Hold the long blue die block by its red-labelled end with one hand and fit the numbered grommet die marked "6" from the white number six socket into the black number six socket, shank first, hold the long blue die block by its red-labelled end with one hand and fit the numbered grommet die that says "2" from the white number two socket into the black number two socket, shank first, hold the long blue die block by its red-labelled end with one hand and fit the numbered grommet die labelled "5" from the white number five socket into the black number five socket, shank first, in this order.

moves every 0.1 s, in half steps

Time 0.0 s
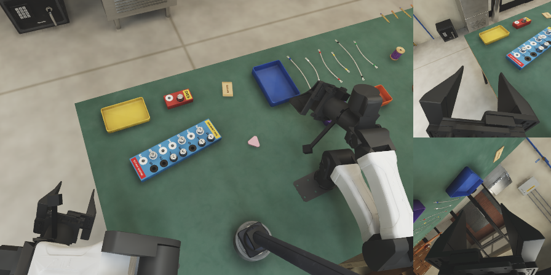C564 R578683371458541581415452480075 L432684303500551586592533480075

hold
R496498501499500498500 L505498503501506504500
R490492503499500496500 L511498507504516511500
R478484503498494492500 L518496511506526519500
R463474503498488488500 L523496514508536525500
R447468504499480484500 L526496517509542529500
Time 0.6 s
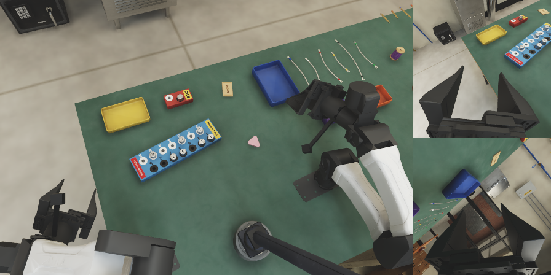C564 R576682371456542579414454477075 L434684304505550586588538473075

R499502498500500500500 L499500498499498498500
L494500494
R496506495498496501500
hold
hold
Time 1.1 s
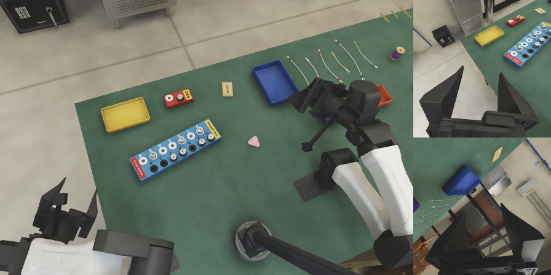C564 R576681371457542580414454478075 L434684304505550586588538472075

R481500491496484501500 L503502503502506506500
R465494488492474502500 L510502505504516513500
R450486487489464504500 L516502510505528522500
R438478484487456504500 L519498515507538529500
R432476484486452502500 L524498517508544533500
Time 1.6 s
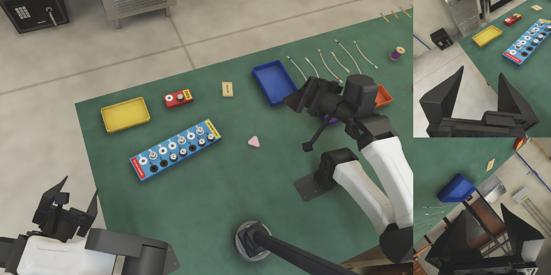C564 R571681370448546571417452471075 L435684306510550586584543466075

R425474482485448500500 L527498519508546533500
R422476481487446498500 L529502518508548533500
R420480479488446495500 L527504519508548533500
R417482478489446493500 L526506517506550534500
R413486477491448490500 L524508517506550532500
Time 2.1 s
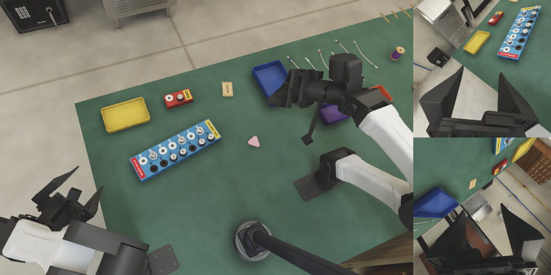C564 R557677368430553548429449452075 L439684310525549583562558447075

R411488476492448488500 L524510516506550532500
R409492477496448487500 L526512515504550532500
R407498477499450484500 L526512515505550534500
R405502478500452481460 L525514513505550534460
R398508476503452478460 L525516513505548534460
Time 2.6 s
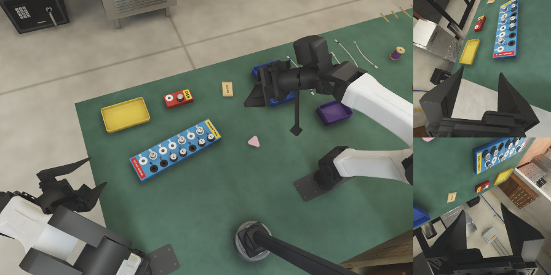C564 R538674364423560521444452433068 L443685314540552576533569435066

R396512476507454477463 L523518512504548532460
R393518473513454475500 L521520512504548532481
R390522472517456474500 L519522513504550532500
R386528471523458472500 L519524513506550532500
R384534472526460471500 L518524511506550534500
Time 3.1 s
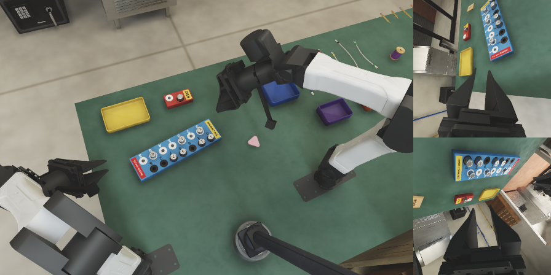C564 R515676358427569502462462416031 L446687318550557564500575433025

R386542471530462469500 L518526511506550534500
R387548469535464470500 L516528512505550534500
R390554465537466470500 L514530512505548534500
R392558463539466471500 L512534513505548534500
R392562459538468473500 L511536515505548534500
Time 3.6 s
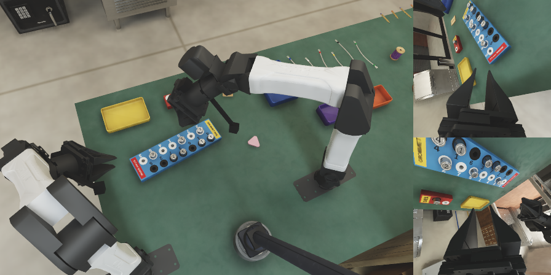C564 R490683349438578498480482404031 L450691322556565551468574441025

R398566455534468475500 L509536516506548532500
R407568452529470478500 L508536518506544532500
R420564452522470483500 L505534517507540529500
R438556457512474486500 L505528515505532523500
R453544465503478491500 L502522512506524519500
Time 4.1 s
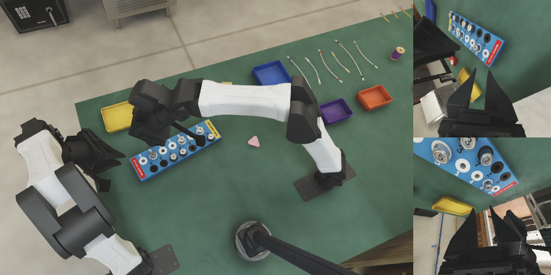C564 R469693339445583500498498400031 L453696326557572539443569455025

R472530479 L499516509
L497510505502508508500
R500510494
hold
hold
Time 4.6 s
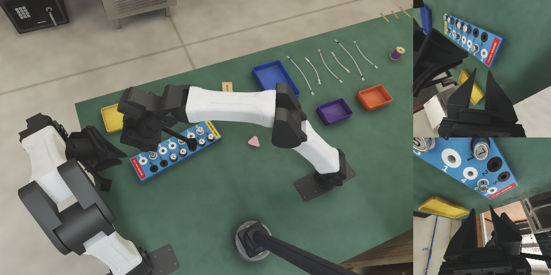C564 R465697337446584497503499400031 L454698327557574537438567460025

R497502499500500500500 L508518499504508507500
R494500500501500502500 L518532498508516512500
R493502498499502504500 L527544493510518512500
R495506497 L525548494510518512500
R499508496 L516550497
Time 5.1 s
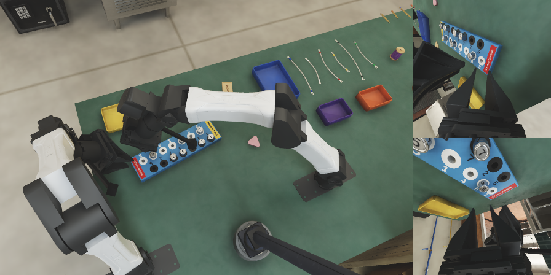C564 R465697337447585497503499400031 L458702325558574534434567465025

R500504494500502506500 L509550501507510508500
R500502494 L503548503
R502502493 L499546504
R503504495 L497540503504502505500
R503504495 L494534502501502504500
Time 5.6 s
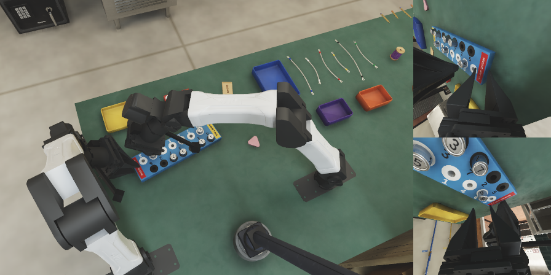C564 R468700335447585497503498400031 L461710324558575532432566468025

R501504496 L492528501500502506500
R501502497500502506500 L487526498499502511500
R499500498 L480528496499504517500
R499498498 L471534495497504522497
R497496499499502504500 L467536494494504527500
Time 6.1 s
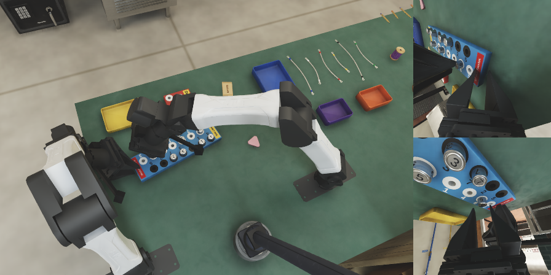C564 R470703334446584497504498400031 L460713324558575532432566468024

L465536494493504530500
R494492500 L465536494493502530497
hold
L462538493493504530497
hold
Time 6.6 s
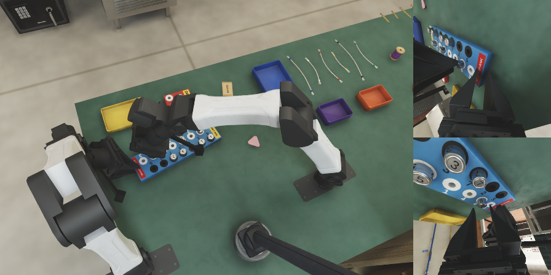C564 R470703334446584497503498400031 L461712324557575532432566467019

hold
R492498501502500508500
R490504501506500513500
R492514502506500511500
R492518502505500509500
R491514505504500507500
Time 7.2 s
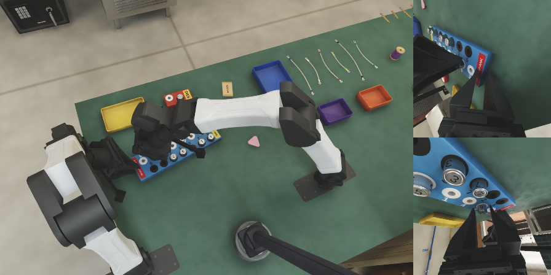C564 R471706334445584497504499400031 L461712324557575532432566467019

R490506503502500506500
hold
R492500502
hold
R494500502503500501469
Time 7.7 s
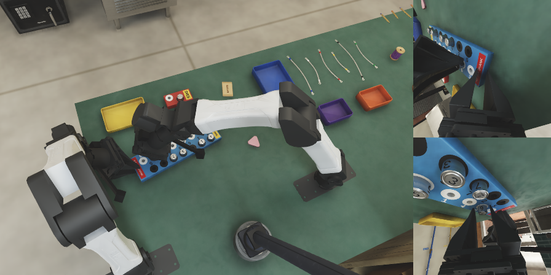C564 R471707334444583498503499400031 L461712324557575532432566467019

hold
hold
R497500503
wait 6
R503492503499500498500
R511484501499500496500
R510472499
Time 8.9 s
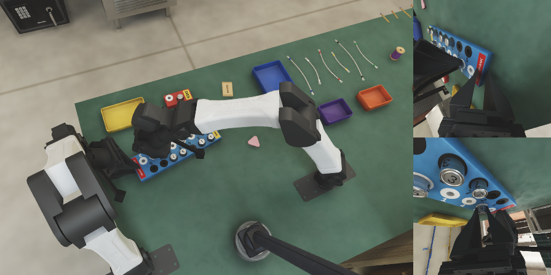C564 R470706334444583498503499400018 L461712324557575532432566467019

R512462498
R521450502500496500500
R538446507501494502500
R566452515502490506500
R589466524502488506500
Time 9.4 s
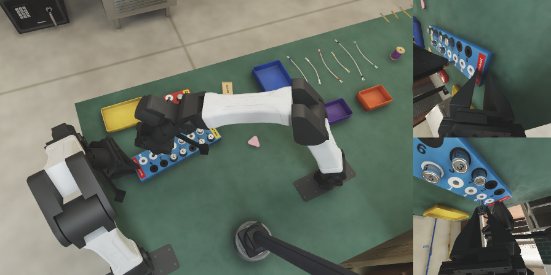C564 R475698335443582497504499400018 L461712324557576532432566467019

R610482530
R613492531502490508500
R597502528
R572512521501494508500
R540516515
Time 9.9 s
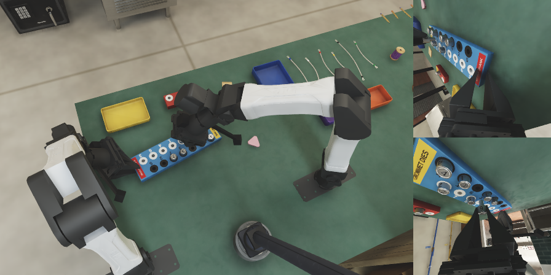C564 R497698341445583496506500400018 L461712324557576532432566467019

R514518506500496506500
R498512501
R491504499502496506500
hold
R492498501
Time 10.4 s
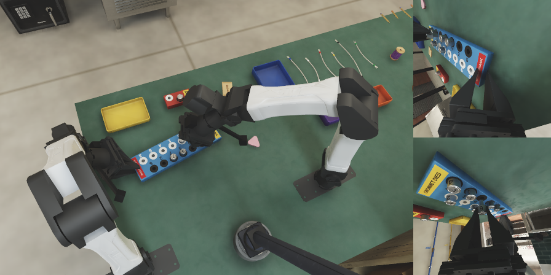C564 R500702342444583496507499400018 L461712324557576532432565467019

hold
R494498500501498502500
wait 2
R493502498501500502500
R492506494501502502500
hold
R491508499
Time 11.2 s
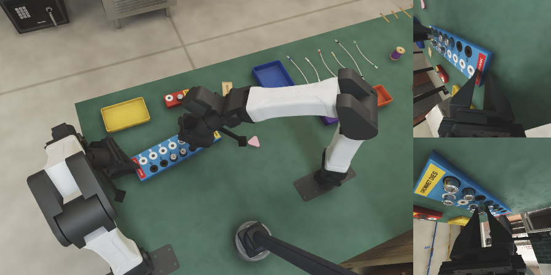C564 R500702341444583495507499400018 L461712324557576532432565466019

R492508501
R492508502
R494508502
R494508502501502502500
R499512503500502500500
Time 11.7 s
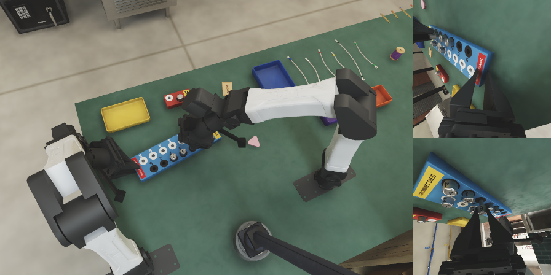C564 R500704341444583496507499400018 L461712324557576532432565466019

R503514501499502498500
R504514501
hold
hold
R504502501499500496500
R503494503499498498500
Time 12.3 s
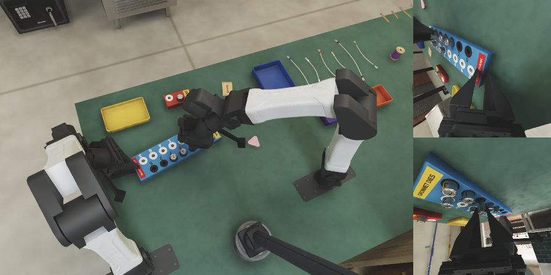C564 R500704341444582496507500400018 L461712324557576532432565466019

R501492504
R501492502
R498498501500498500500
R496504499501498502500
R497508499
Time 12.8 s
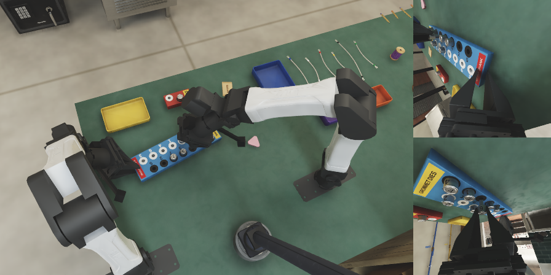C564 R500703341444583496507500400018 L461712324557576532432565466019

R498510501
R500512500500498500500
R502514499499498498500
R502514499
hold
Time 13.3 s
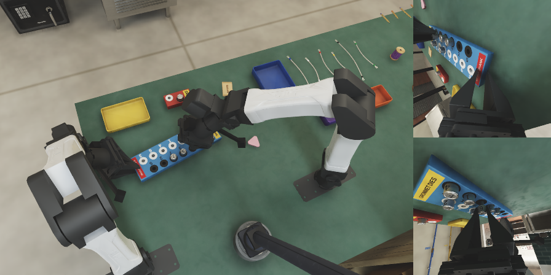C564 R500705341445583496506499400018 L461712324557576532432565466019

hold
hold
R499510498
R499516498
R503524497
R510528497501498496500
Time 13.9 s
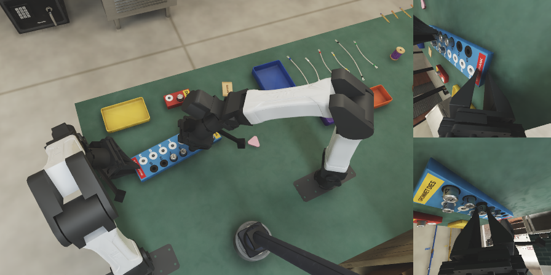C564 R500707341445583496507499400018 L461712324557576532432565466019

R520528496499498490500
R526526496498498488500
R514516498499498492500
R502506499499498498500
R498504501500498500500
hold
R499504498
hold
R499504498500498500513
R502502499
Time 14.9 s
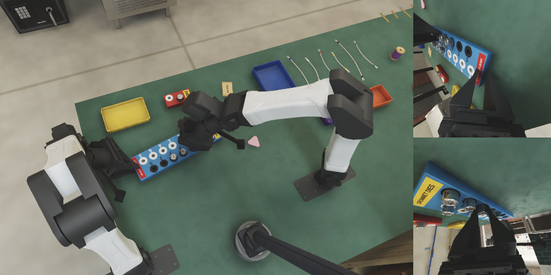C564 R500707341444583496507499400030 L461712324557576532432565466019

R504502501499500498500
R506498500
R508494499499500496500
R512484498498500494500
R515474500500500494500
R519466513501504491500
R525466532503508491500
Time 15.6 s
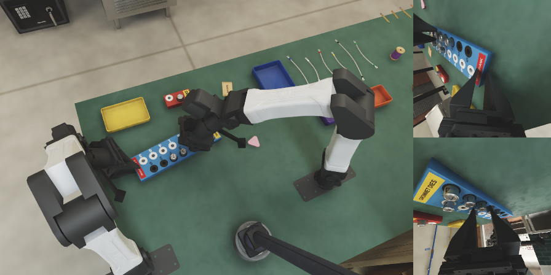C564 R500704342445583496506499400031 L461712324557576532432565466019

R531476559502514487500
R538488580501520485500
R534502580502518487500
R527514565503516489500
R518518543
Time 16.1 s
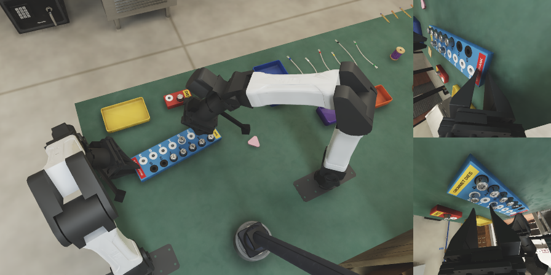C564 R504701354449586502495500400031 L461712324557576532432565466019

R507516523503504497500
hold
hold
hold
hold
R492510501501496502500
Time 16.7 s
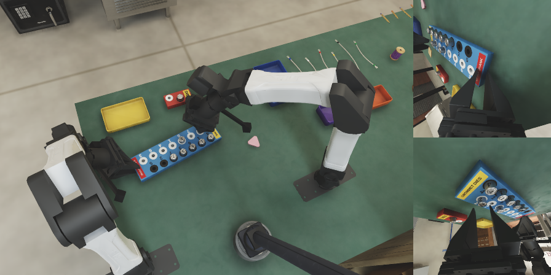C564 R505703357450587504493500400031 L461712324557576532432565466019

R490518495499496503500
R492528494
R494530494499496503500
R494524495
R493514498
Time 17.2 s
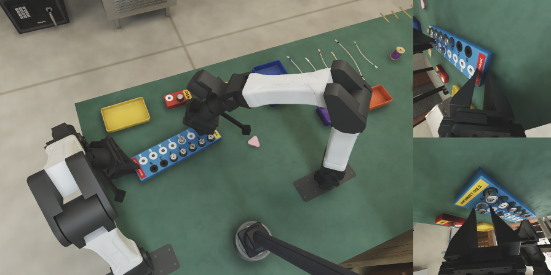C564 R506707356451587502493499400031 L461712324557576532432565466019

R493508498
R494504500501498502500
R494504500501498502469
hold
hold
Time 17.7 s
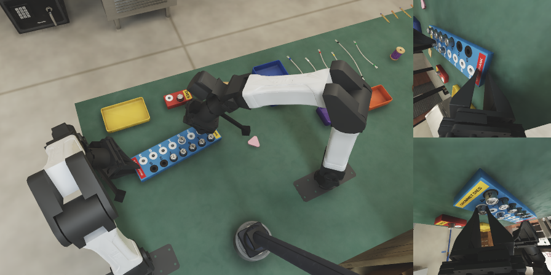C564 R505708356450587503494499400018 L461712324557576532432565466019

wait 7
R503496497499498498500
R510488497499500496500
R513476496498500494500
R513466494498502494500
R507456487
R495454478
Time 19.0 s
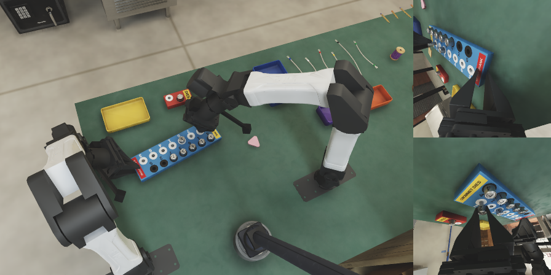C564 R505704356451587503494500400018 L461712324557576532432565466019

R477462461
R460474448499500496500
R447490433498496494500
R440500424498496494500
R435502420498494494500
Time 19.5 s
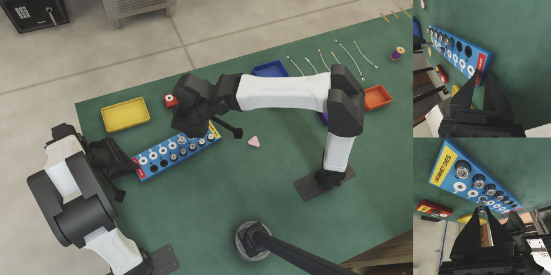C564 R496698346451587500498499400018 L461712324557576532432565466019

R432502419499494496500
R433504422501492496500
R436508430501494497500
R443514445500494500500
R453522458501498502500
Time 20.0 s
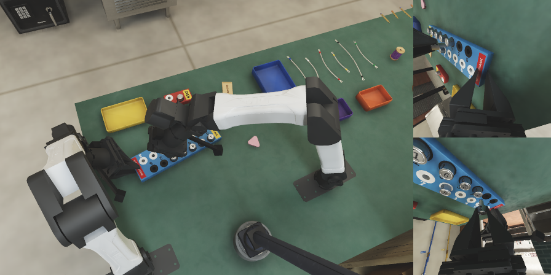C564 R482698331450587497506499400018 L461712324557576532432565466019

R469526476501500502500
R484526488
R489518499501502502500
R492514502
hold
